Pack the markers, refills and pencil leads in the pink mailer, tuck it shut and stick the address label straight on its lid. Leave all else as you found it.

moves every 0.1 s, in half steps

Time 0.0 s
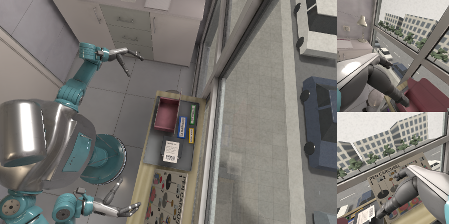C569 R462693238565550557565502424096t515488623i521606624m504606625e402710171 L460688383571553453449492414096t515512623i521394624m504394625e391724415

hold
Lm500502500
Li498500500m500519499
Li496500500m500544485
Li495500500m501554462
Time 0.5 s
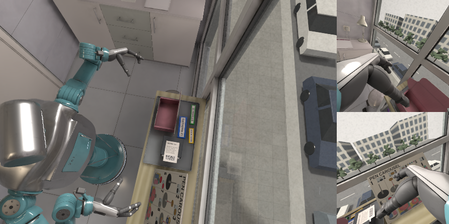C569 R462693238565550557565502424096t515488623i521606624m504606625e402709171 L460688383571553453449492414085t515512623i518395624m504429617e391724415

Lm502540457
Li498500500m502517470
hold
Lm500501493
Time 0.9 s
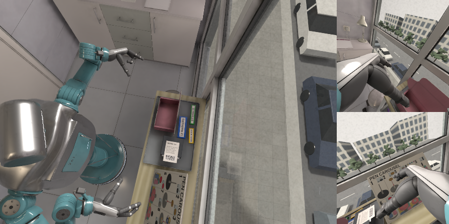C569 R462693238565550557565502424096t515488623i521606624m504606625e402710171 L460688383571553453449492414071t515512623i516395624m506456579e391724415

Lm500500495
Rm500498500
Ri498500500m500481499
Ri496500500m500456485
